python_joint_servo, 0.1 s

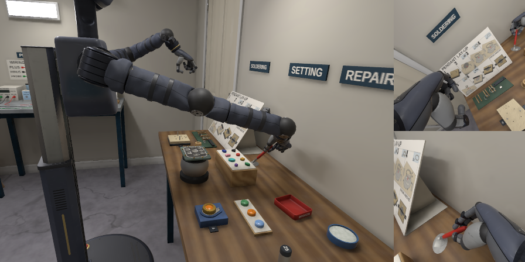R joints 69 16 56 11 5 -71 -43, 719 -300 94, -11 57 -81, 97 24 3, 4, tips 15 35 124, 23 53 125, 6 54 125, -10 43 56, -22 42 51. L joints 100 55 -75 112 79 -81 42, 529 200 373, 0 0 -100, -96 26 0, 19, tips 17 -23 106, 17 -70 107, 6 -43 74, -10 -40 66, -21 -39 60. Torso joints 784. Base. Camera 41 -1014 464, 40 86 -31, 91 -41 3
right.servo_j([1.206, 0.278, 0.982, 0.191, 0.086, -1.240, -0.755])
right.gripper.move(0.004)
right.move_thumb(0.015, 0.035, 0.124)
right.move_index(0.023, 0.053, 0.125)
right.move_middle(0.006, 0.054, 0.125)
right.move_ring(-0.010, 0.043, 0.056)
right.move_little(-0.022, 0.042, 0.051)
left.servo_j([1.742, 0.967, -1.313, 1.961, 1.380, -1.421, 0.741])
left.gripper.move(0.019)
left.move_thumb(0.017, -0.023, 0.106)
left.move_index(0.017, -0.070, 0.107)
left.move_middle(0.006, -0.043, 0.074)
left.move_ring(-0.010, -0.040, 0.066)
left.move_little(-0.021, -0.039, 0.060)
torso.move(0.784)
base.move(0.000, 0.000, 0.000)

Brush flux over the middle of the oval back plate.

right.servo_j([1.153, 0.211, 0.988, 0.370, 0.093, -1.332, -0.750])
right.gripper.move(0.000)
right.move_thumb(0.013, 0.046, 0.121)
right.move_index(0.023, 0.051, 0.124)
right.move_middle(0.006, 0.046, 0.121)
right.move_ring(-0.010, 0.044, 0.055)
right.move_little(-0.021, 0.041, 0.052)
left.servo_j([1.741, 0.970, -1.313, 1.959, 1.381, -1.419, 0.738])
left.gripper.move(0.018)
left.move_thumb(0.017, -0.023, 0.107)
left.move_index(0.016, -0.070, 0.107)
left.move_ring(-0.010, -0.041, 0.066)
left.move_little(-0.021, -0.039, 0.059)
